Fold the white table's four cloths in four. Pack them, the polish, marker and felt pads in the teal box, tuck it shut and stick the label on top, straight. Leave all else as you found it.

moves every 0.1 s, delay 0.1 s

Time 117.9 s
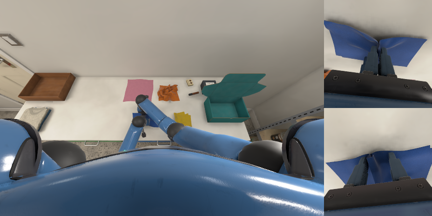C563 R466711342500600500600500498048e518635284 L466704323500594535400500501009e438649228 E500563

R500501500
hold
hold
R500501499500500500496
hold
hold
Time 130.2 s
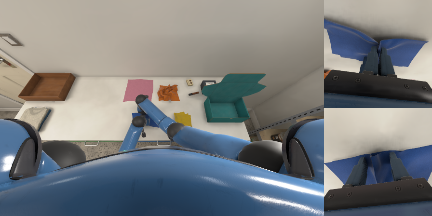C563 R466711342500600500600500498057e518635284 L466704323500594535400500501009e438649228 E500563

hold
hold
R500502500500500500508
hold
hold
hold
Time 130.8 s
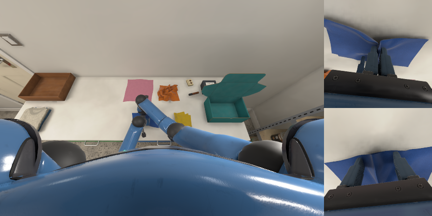C563 R466711342500600501600500498066e518635284 L466704323500594535400500501009e438649228 E500563

R501501500499500500507
hold
hold
hold
R501502499500500500507
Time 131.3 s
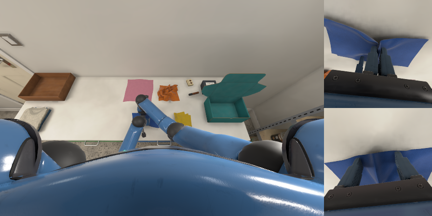C563 R466711342500600500600500498072e518635284 L466704323500594535400500501009e438649228 E500563

hold
hold
hold
R501502500500500500507
hold
hold
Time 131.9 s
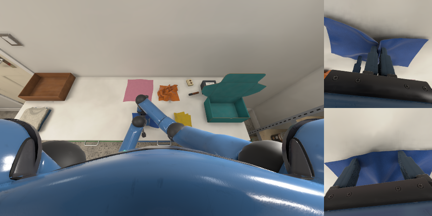C563 R466711342500600500600500498086e518635284 L466704323500594535400500501009e438649228 E500563

hold
R500502500500500500507
hold
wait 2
R501500499
R501498499
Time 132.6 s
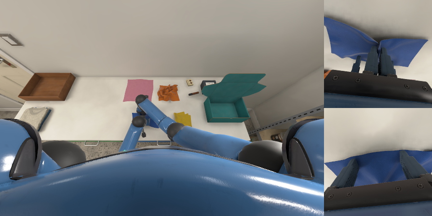C563 R466711342500600500600500498092e518635284 L466704323500594535400500501009e438649228 E500563

R500496500
R500492500
R500492500
hold
hold
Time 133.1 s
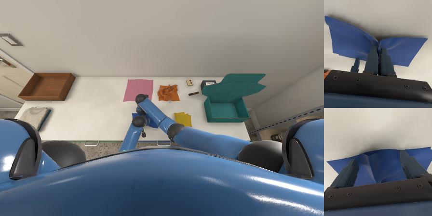C563 R466708342500600500600500498093e519636283 L466704323500594535400500501009e438649228 E500563

hold
R500499500500500500481
R500498499500500500461
R500498499
hold
R500499500
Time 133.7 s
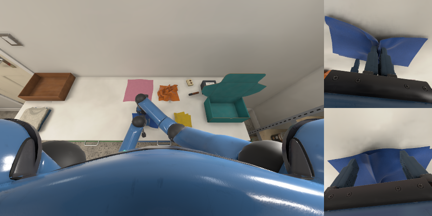C563 R466707342500600500600500498089e519636283 L466704323500594535400500501009e438649228 E500563

hold
hold
hold
R500501499
R500503499
R500505499
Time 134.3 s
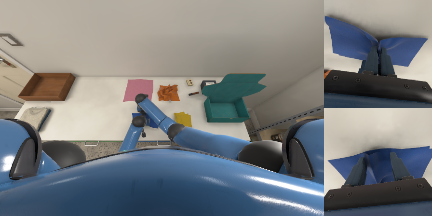C563 R466707341500600500600500498054e519636283 L466704323500594535400500501009e438649228 E500563

R500505500
R500505500
R500504500
hold
R500502500
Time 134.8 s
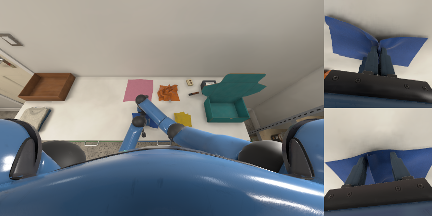C563 R466710341500600500600500498054e518635283 L466704323500594535400500501009e438649228 E500563

hold
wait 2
R500500499500500500497
hold
hold
R500500500
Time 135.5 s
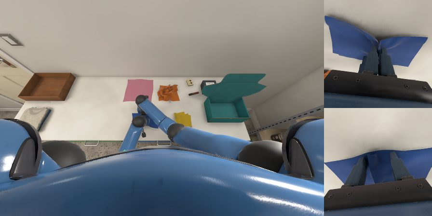C563 R466711341500600500600500498053e518635283 L466704323500594535400500501009e438649228 E500563

hold
hold
R500500500500500500497
hold
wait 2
R500500500500500500496
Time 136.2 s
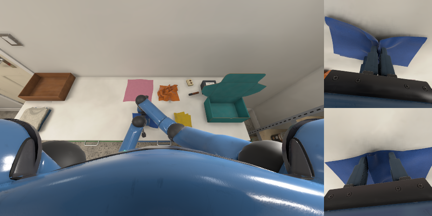C563 R466711341500600500600500498048e518635283 L466704323500594535400500501009e438649228 E500563

hold
hold
hold
R500500500500500500497
hold
hold
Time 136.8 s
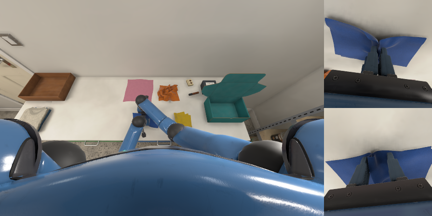C563 R466711341500600500600500498041e518635283 L466704323500594535400500501009e438649228 E500563

hold
R500500500500500500497
hold
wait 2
R500500500500500501497
hold
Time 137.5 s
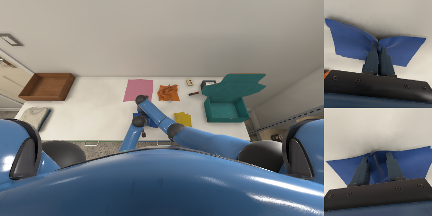C563 R466711341500600500600500498035e518635283 L466704323500594535400500501009e438649228 E500563

hold
hold
R500500500500500499497
R500500500500500500497
hold
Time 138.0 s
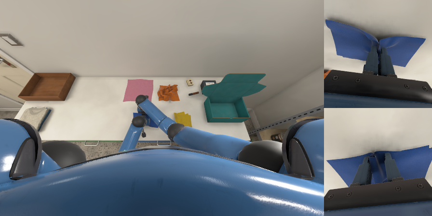C563 R466711341500600500600500498032e518635283 L466704323500594535400500501009e438649228 E500563

R501500500500500500500
hold
R500500500500500500496
hold
hold
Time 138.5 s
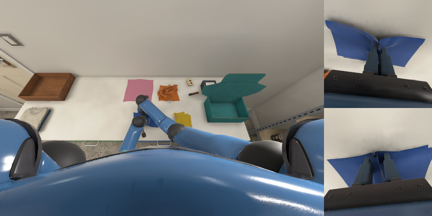C563 R466711341500600500600500498028e519636283 L466704323500594535400500501009e438649228 E500563

hold
R500500500500500500497
hold
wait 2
R500500500500500500497
hold
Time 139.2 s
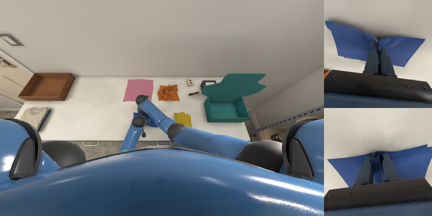C563 R466711341500600500600500498022e518636283 L466704323500594535400500501009e438649228 E500563

hold
hold
R500500499500500500497
hold
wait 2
R500500500500500500496
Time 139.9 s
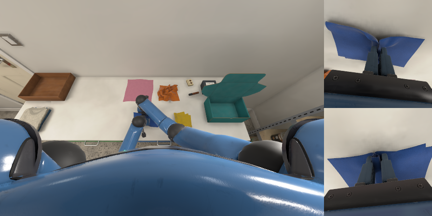C563 R466711341500600500600500498019e519636283 L466704323500594535400500501009e438649228 E500563

hold
hold
hold
R500500500500500500497
hold
hold
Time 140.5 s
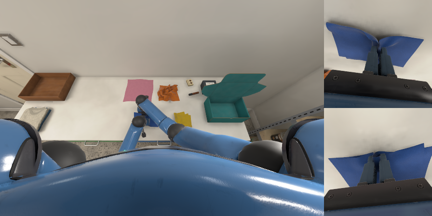C563 R466711341500600500600500498013e518636283 L466704323500594535400500501009e438649228 E500563

hold
R500501500500500500497
R500501500500500500497
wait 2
R500501500500500500496
hold
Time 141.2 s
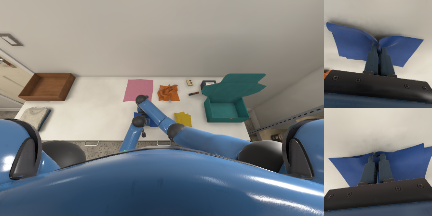C563 R466711341500600500600500498011e518636283 L466704323500594535400500501009e438649228 E500563

hold
hold
hold
hold
R501501500500500500495
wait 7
R500495500499500500500 L500499499
R500489500 L500497499499500500500
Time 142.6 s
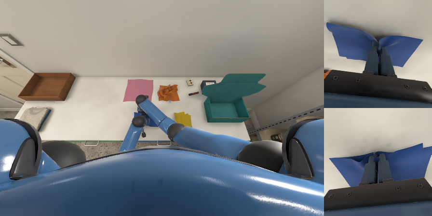C563 R466710341500600500600500498010e518636283 L466704323500594535400500501009e438649228 E500563

R500486500499500500500 L500496498
R500485500498500500500 L500494498499500500500
R500485500 L499493498
R500484500498500500500 L499492498499500500500
R500484499498500500500 L499490497
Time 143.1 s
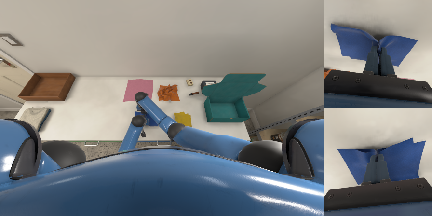C563 R466703341500600498600500498004e519636283 L466701322501594533400500502009e438649227 E500563

R499483499497500500500 L499488498499500501500
R498482499497500500500 L498485498498500501500
R497481499497500500500 L498482498498500500500
R497483498497500500500 L497482497498500500500
R496483498497500500500 L496483497498500500500
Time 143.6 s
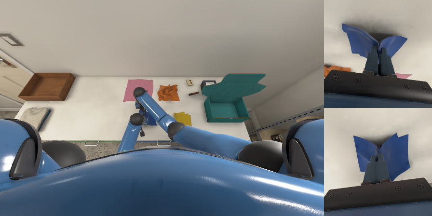C563 R465694341499600493600500498004e518634285 L465694321500595531400500502009e438649228 E500563

R495483498497500500500 L494484496498500500500
R493484497497500500500 L493484496498500500500
R490484496 L491484495498500500500
R488483496498500500500 L488484494498500500500
R486485494497500500500 L486486494498500500500
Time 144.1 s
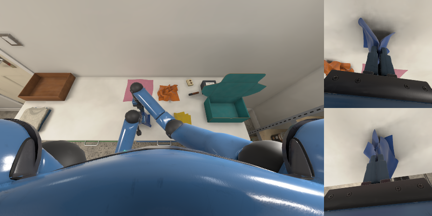C563 R461684339499599488600501498004e514631287 L461684319500596528400500502009e440649228 E500563

R485487493497500500500 L485487494498500500500
R485490493498500499500 L485490493498500500500
R485493493498500500500 L485494493498499501500
R485495493 L485497492
R485497493 L485498492
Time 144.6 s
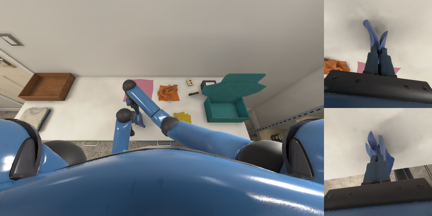C563 R453679336500599483600500498004e510628289 L453678316500597525400500502009e442649227 E500563

R485498493 L485498492
R485498492 L485499491
R484498491 L484499491
R484499491 L483499491
R483499490 L483500489
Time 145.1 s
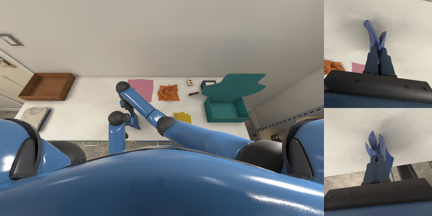C563 R445678331499599483600500498004e505625288 L445677311500597525400500501009e445648222 E500563

R483499489 L483500489
R482498489 L483499488
R482499489 L482499488
R482500487 L482500488
R483499488 L484500489
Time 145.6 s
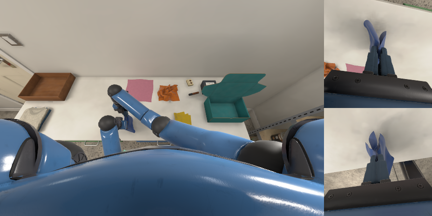C563 R435677325499599483600500498004e499621287 L435677305500597525400500501009e451646217 E500563

R489499493 L491500494
L497500498
hold
R501500500
hold
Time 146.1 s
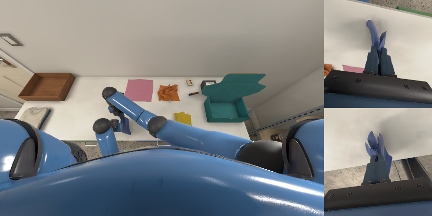C563 R430677322499599483600500498004e496618286 L430677302500597525400499501009e455645216 E500563

hold
hold
hold
hold
hold
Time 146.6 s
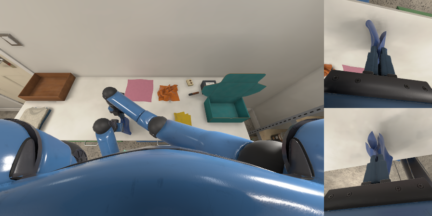C563 R430677322499599483600501498004e496619286 L430677302500597524400499501009e455645216 E500563

hold
hold
hold
hold
hold
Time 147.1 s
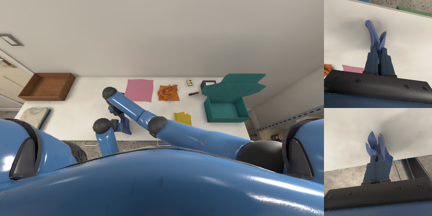C563 R430677322499599483600501498004e496619286 L430677302500597524400499501009e455645216 E500563

hold
hold
hold
hold
R501504500500500501500 L501504500500500501500
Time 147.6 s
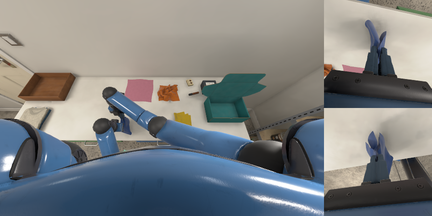C563 R430677322499599483600501498004e496619286 L430677302500597524400499501009e455645216 E500563

R502508500500500502500 L502508500500501502500
R503510500500500503500 L503510499500501503500
R504510500500500503500 L504510499500500503500
R505510500500500503500 L505510500500500503500
R505509500500500503500 L506510500500500503500
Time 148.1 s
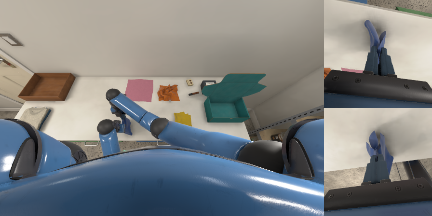C563 R431681322495598483600504498004e498622285 L432681302496597524400495502009e454644213 E500563

R507510500500500504500 L507510500500500504500
R508510500500500505500 L508510499500500505500
R510510500500500506500 L510510499500500505500
R512510500500500506500 L512510500500500505500
R514511500500500505500 L513510500500500506500
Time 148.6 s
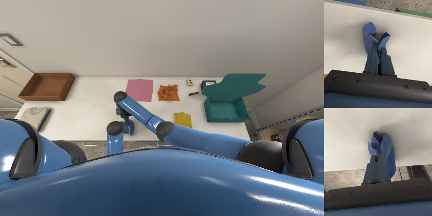C563 R435687322487598483599513498004e506629282 L436687302488596524401487502009e447643209 E500563

R514511500500500505500 L514510500500500506500
R515510500500500506500 L515511500500500505500
R516510499500500506500 L516511500500500505500
R516511500500500505500 L516510499500500505500
R515511500500500505500 L516510499500500505500
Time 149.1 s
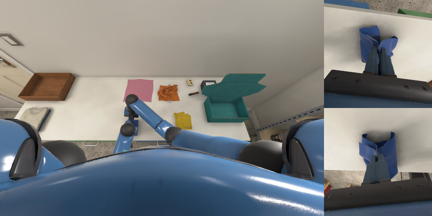C563 R443693322477596483597523498004e517637278 L444693302477594525403476502008e435644211 E500563

R515511500500500505500 L515511500500500505500
R515511500500500505500 L515512500500500504500
R515512500500500505500 L515512500500500504500
R515513500500500505500 L515512499500500505500
R515512500500500505500 L515512499500500505500
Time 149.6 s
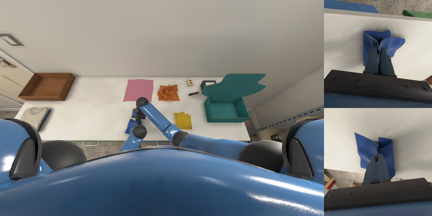C563 R452699322468593483595533498004e526642274 L452699302469592525406467502009e428646220 E500563

R514510500500500505500 L515511500500500505500
R514509500500500505500 L514509500500500505500
R513507499500500505500 L513507500499500504500
R512505500500500504500 L512505500499500503500
R512504500500500503500 L512503499500500502500
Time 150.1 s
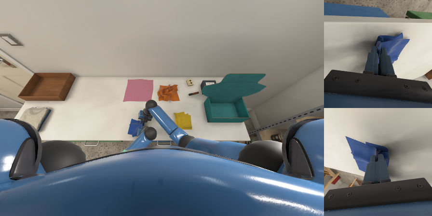C563 R459705322459590483591542498004e534646269 L460705302460588525409458502009e429648229 E500563

R511503500 L511503499
R510503499500500501500 L510503500500500501500
R510502500500500502500 L510502500500500502500
R510502500 L510502500500500502500
R509502500500500501500 L509501500500500502500
